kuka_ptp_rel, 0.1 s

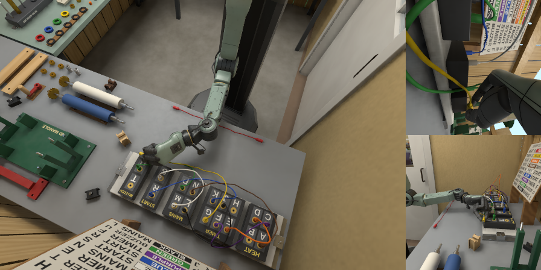R joints -15 4 95 -78 -54 25, 668 -57 77, 34 -83 -44, 88 11 47, 1, tips 20 41 149, 21 69 150, 9 53 78, -13 51 70. Torso joints 606. Base. Camera 789 249 852, -36 -19 -91, -50 86 2

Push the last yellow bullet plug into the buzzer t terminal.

PTP_REL {A1 0.00, A2 -0.07, A3 0.03, A4 -0.03, A5 0.01, A6 0.06}
GRIP(0.3)
SET_middle({middle_x 0.0, middle_y 0.0, middle_z 1.0})
